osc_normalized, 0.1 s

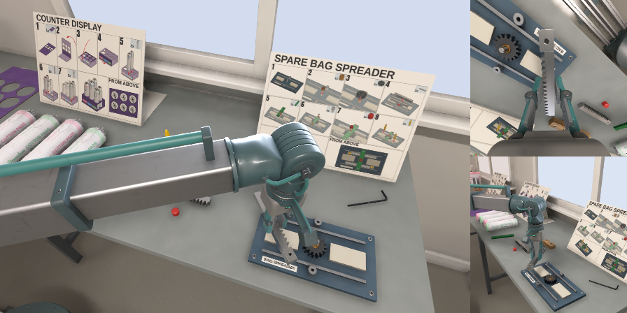R 465 -734 92, 0 0 -100, -61 79 1, 21. Base. Camera 178 -721 617, 64 18 -75, 29 -96 2

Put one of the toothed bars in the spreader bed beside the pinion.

[-0.027, -0.140, -0.006, 0.001, 0.002, 0.221, 0.79, 0.000, 0.000, 0.000]
